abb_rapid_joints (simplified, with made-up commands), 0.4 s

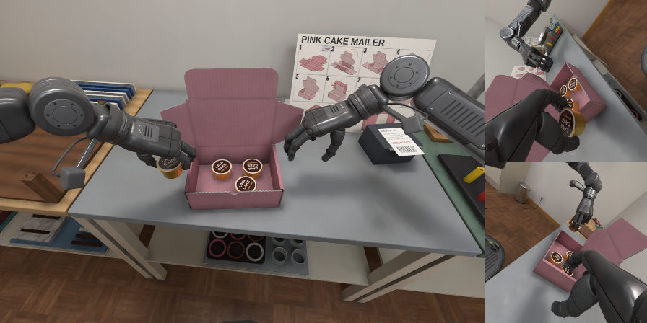R joints 84 53 -65 93 116 -75 -52, 501 -180 897, 0 14 -99, 3 99 14, 71, tips 15 4 124, 24 90 125, 6 90 125, -10 40 66, -21 39 60. L joints 123 53 -114 113 110 -40 -45, 490 136 895, 34 1 -94, -1 100 1, 49, tips 15 -10 125, 24 -75 125, 6 -75 125, -10 -43 56, -22 -42 51. Torso joints 185. Base. Head -3 39. Camera 158 -4 1265, 67 -4 -75, -5 -100 1
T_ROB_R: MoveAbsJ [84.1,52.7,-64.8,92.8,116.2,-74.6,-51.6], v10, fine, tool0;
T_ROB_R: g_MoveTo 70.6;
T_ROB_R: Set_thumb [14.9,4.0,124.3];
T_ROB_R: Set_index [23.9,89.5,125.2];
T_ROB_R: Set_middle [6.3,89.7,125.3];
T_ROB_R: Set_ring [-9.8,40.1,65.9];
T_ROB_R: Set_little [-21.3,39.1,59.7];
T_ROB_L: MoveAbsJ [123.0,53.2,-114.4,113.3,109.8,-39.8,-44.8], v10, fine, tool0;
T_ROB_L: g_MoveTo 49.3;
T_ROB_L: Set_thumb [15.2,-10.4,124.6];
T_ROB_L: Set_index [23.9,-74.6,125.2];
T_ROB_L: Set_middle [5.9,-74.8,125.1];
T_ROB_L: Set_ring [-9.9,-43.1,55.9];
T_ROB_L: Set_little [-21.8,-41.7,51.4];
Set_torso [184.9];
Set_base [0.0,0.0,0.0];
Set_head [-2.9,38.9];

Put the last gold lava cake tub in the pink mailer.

T_ROB_R: MoveAbsJ [84.2,52.8,-64.7,93.0,116.2,-74.6,-51.4], v10, fine, tool0;
T_ROB_R: g_MoveTo 70.9;
T_ROB_R: Set_thumb [14.8,4.3,124.3];
T_ROB_R: Set_index [23.9,89.7,125.1];
T_ROB_R: Set_middle [6.3,90.2,125.4];
T_ROB_R: Set_little [-21.2,39.2,59.8];
T_ROB_L: MoveAbsJ [122.7,39.4,-117.7,113.0,100.9,-30.8,-29.1], v300, fine, tool0;
T_ROB_L: g_MoveTo 34.7;
T_ROB_L: Set_thumb [15.4,-19.5,123.7];
T_ROB_L: Set_index [23.2,-70.6,124.7];
T_ROB_L: Set_middle [6.5,-71.0,124.2];
T_ROB_L: Set_ring [-10.2,-42.6,56.0];
T_ROB_L: Set_little [-21.3,-41.2,51.8];
Set_torso [183.9];
Set_base [0.0,-0.1,0.0];
